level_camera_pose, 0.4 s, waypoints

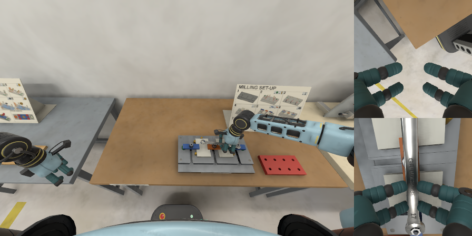R 256 600 305, -12 99 -3, 8 4 100, 10, tips 19 -14 108, 19 12 108, -19 14 108, -19 -14 108. L -449 506 143, -1 100 0, 82 1 -58, 29, tips 19 23 109, 19 -23 109, -19 -23 109, -19 23 109. Base. Head 0 50. Camera 667, 0 76 65, 100 0 0
R564650326488599497508504600010t500500500i500500500m500500500r500500500 L388626286499600500582501442029t500500500i500500500m500500500r500500500 B500500500 E500500

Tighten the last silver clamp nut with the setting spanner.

R565650328488599498516504599000t500513490i500483485m500481481r500519483 L388626286499600500582501442030t500501500i500499500r500500499
